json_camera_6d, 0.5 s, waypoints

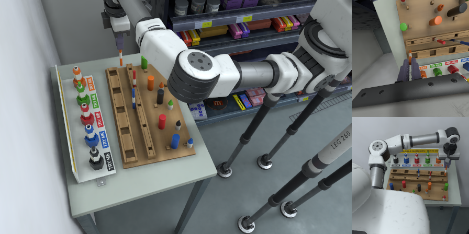R -180 -234 913, -11 56 82, 33 80 -51, 7. Base. Camera 776, 11 -56 -82
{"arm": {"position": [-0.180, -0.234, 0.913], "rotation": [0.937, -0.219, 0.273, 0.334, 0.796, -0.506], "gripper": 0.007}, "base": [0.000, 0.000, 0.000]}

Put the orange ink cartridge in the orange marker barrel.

{"arm": {"position": [-0.239, -0.246, 0.822], "rotation": [0.937, -0.220, 0.272, 0.333, 0.795, -0.507], "gripper": 0.005}, "base": [0.000, 0.000, 0.000]}
